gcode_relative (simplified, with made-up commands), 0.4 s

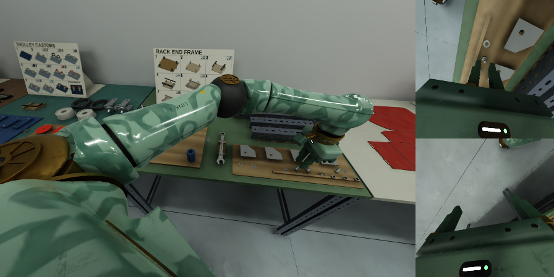R 342 -457 207, 0 -1 -100, 0 100 -1, 110. L 603 -2 48, 0 0 -100, 73 68 0, 19. Base. Head 42 46. Camera 179 54 450, 51 47 -72, 67 -74 0

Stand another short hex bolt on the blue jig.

T2 G91 G1 X-1.1 Y1.3 Z-22.7
